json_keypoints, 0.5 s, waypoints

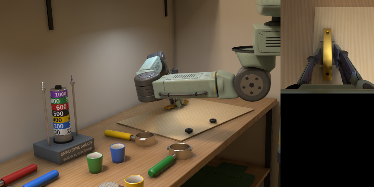R 556 -526 36, -26 -41 -87, -85 53 0, 39. Base. Camera 278 1260 509, 24 -94 -23, -97 -23 -5
{"arm": {"points": [586.7, -476.6, 140.8, 580.6, -541.7, 36.0, 530.8, -510.4, 35.9]}, "base": [0.0, 0.0, 0.000]}

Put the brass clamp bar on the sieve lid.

{"arm": {"points": [586.4, -476.1, 141.0, 571.9, -535.7, 36.2, 539.8, -515.9, 36.2]}, "base": [-0.2, -0.1, 0.000]}
